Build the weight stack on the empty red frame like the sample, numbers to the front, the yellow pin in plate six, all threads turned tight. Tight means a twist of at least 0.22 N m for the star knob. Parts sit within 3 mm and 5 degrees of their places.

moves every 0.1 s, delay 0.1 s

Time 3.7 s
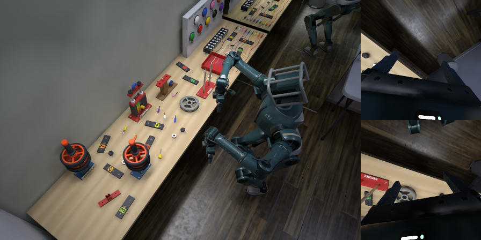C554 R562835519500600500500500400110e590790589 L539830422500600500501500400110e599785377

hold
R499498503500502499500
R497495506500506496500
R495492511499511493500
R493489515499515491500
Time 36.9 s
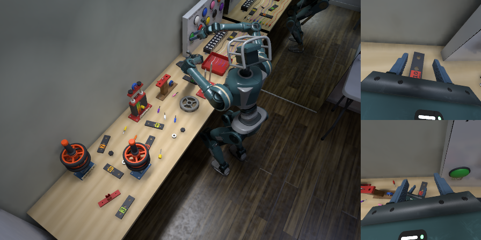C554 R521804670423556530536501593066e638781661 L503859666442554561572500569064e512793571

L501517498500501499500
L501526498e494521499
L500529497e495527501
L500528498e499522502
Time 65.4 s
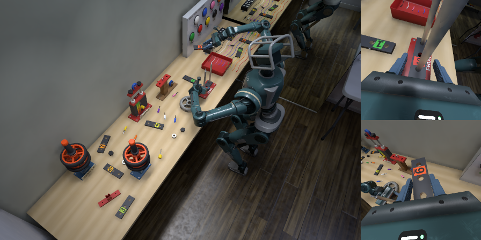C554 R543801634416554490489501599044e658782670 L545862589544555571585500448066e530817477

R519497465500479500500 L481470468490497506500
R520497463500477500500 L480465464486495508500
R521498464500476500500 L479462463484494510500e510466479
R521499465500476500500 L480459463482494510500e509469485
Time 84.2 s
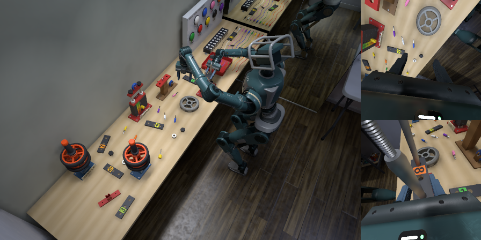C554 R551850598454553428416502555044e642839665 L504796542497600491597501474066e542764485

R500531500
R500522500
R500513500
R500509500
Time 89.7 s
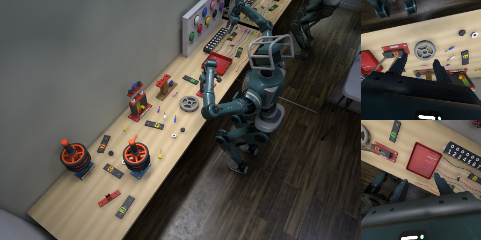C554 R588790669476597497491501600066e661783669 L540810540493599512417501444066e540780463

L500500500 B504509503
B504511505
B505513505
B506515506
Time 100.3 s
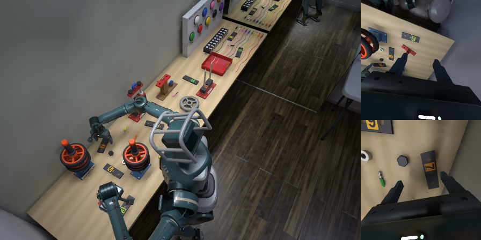C554 R369862463501600500403501523097e439793488 L422788334488599507456501410066e461759268

R500499500500500500500
hold
R500501501
R499507502
R497515503499499500500
R494524503
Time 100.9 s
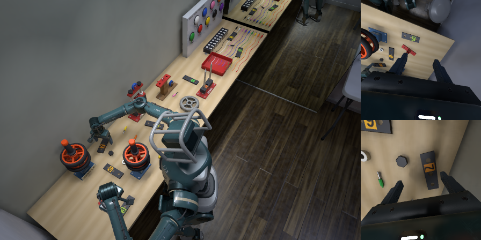C554 R369863463501600500403501523097e438794487 L422788334488599507456501410066e461759268

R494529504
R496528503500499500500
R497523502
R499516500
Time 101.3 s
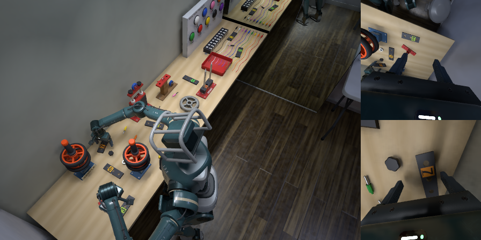C554 R367876465501600499402502521097e436801482 L422788334488599507456501410066e461759268

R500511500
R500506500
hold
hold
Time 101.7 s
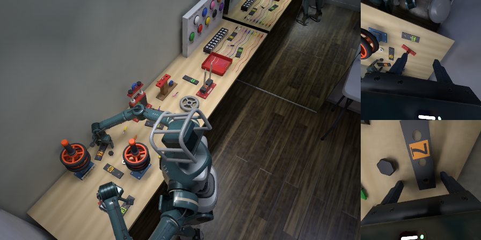C554 R367880465501600499402501521097e436803481 L422788334488599507456501410066e461759268

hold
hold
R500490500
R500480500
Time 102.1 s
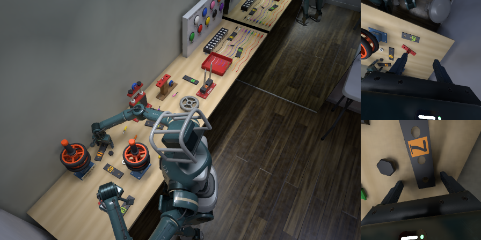C554 R367880465501600499402501521097e436803481 L422788334488599507456501410066e461759268

R503471498500500501500
R507467495
R507470495
R506479496
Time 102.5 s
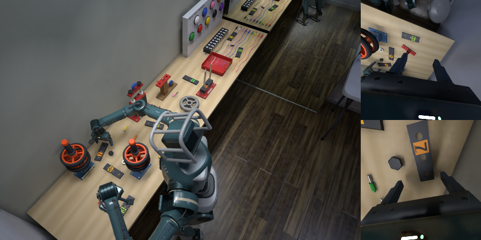C554 R368867464500600499402500521097e439795487 L422788334488599507456501410066e461759268

R504490498
R501497500
hold
hold
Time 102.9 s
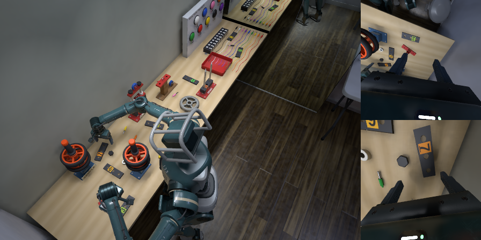C554 R370863463500600499402500521097e439794488 L422788334488599507456501410066e461759268

R504498500499504500500
R509495502498510500500
R513491504498516501500
R516489505497521501500
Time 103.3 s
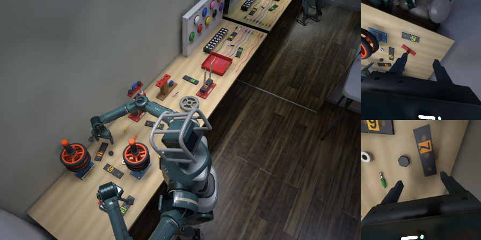C554 R371862463500600498404501528097e441793491 L422788334488599507456501410066e461759268

R517487506496525502500e519492522
R516485508496528502490e521490522
R515485510496529503500
R513486510496529503483
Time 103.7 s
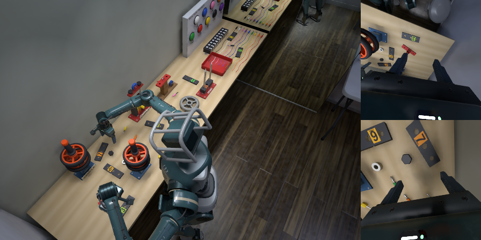C554 R379855467494600493424500565090e452789503 L422788334488599507456501410066e461759268

R512485512496529503500
R511485513497528504491
R511485513498528504500
R512485513498528504497
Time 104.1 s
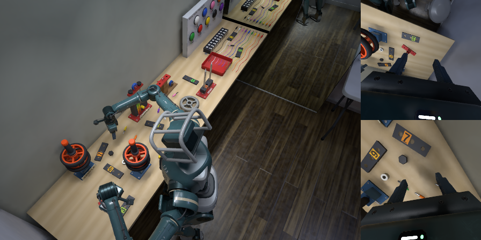C554 R384848472485599492459501591069e461787510 L422788334488599507456501410066e461759268

R513487513499526504500
R512488512499522503500
R510491509499516502500
R507494506500510501500
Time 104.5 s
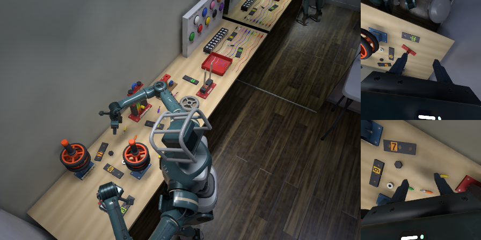C554 R389843477478597497491501600066e468786514 L422788334488599507456501410066e461759268

hold
R500499501500501500500
R500500500
hold
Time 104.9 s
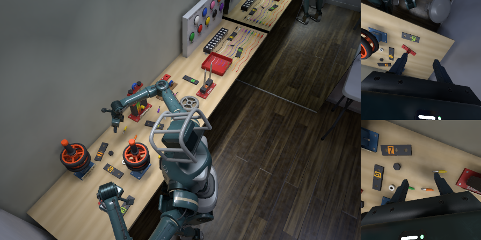C554 R391841479476597499501501600066e470786515 L422788334488599507456501410066e461759268

B499500501
B495498510
B488495527
B480491544
B474489555
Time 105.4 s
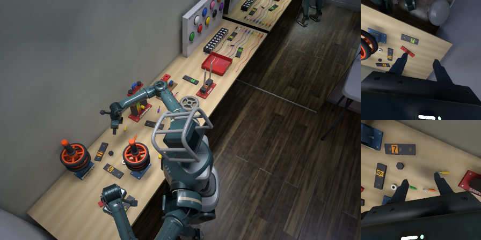C554 R389842471477597497493501600066e466786513 L431788330488599506463501407066e475759266

B472488559
B474488556
B478490547
B486494530
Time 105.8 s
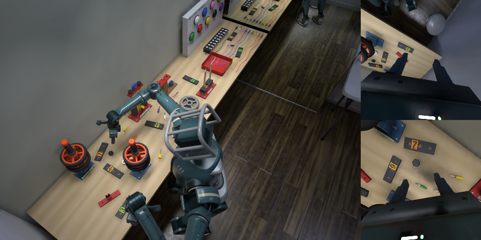C554 R389841454477597493476501597066e457786509 L454788322487599504479501402066e507759266

B495498512
hold
hold
hold
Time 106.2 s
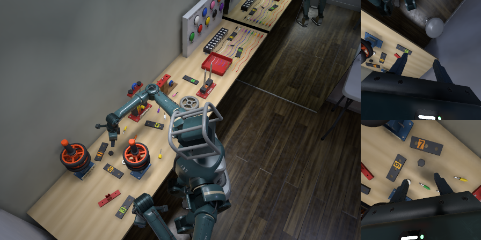C554 R388841452478597493474501597066e455786508 L456788321487599503481501402066e511759266

hold
hold
hold
R498502501500505499500
R495504502500510499500
